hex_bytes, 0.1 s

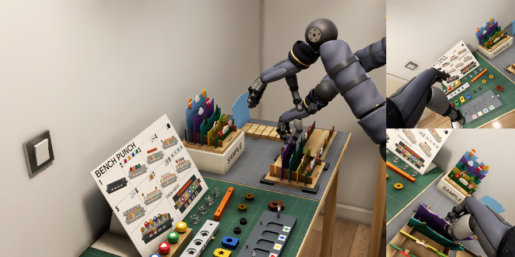R 301 798 1558, -4 100 -1, -91 -4 41, 8, tips 15 32 124, 21 54 127, 5 57 124, -12 57 122, -28 57 109. L 194 498 1178, 0 100 0, 89 0 -45, 96, tips 15 12 123, 21 -106 124, 4 -106 125, -13 -107 122, -28 -104 102. Base. Camera 929, -2 43 90, 100 4 0

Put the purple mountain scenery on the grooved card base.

8048047B9800800800DC17FF81D7F480080080080080080080080080080481F800800800800800800800000800800800800800800800800800800800800800800800800800800
